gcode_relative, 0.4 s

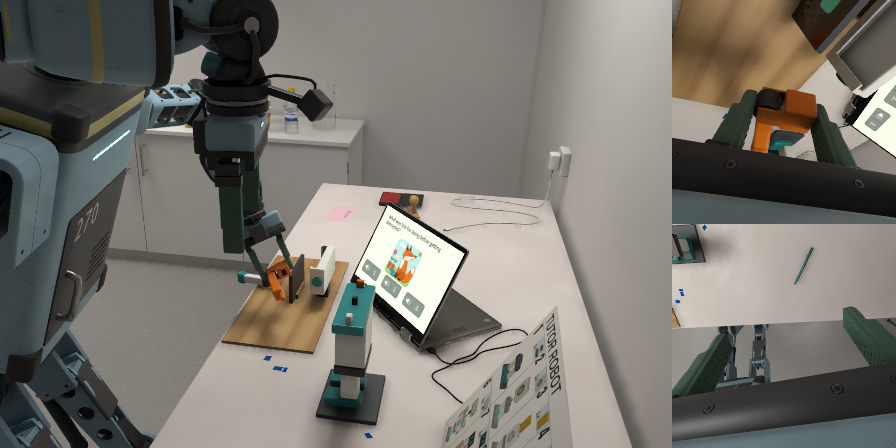R 409 -346 491, 0 0 -100, 0 -100 0, 110. L 374 262 120, 42 -22 -88, 90 25 36, 53. Base. Camera 519 -991 757, -1 92 -39, 100 2 1

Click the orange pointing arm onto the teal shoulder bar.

T2 G91 G1 X35.9 Y-35.8 Z31.8 A14.4 B-12.2 C-21.3 S43.3
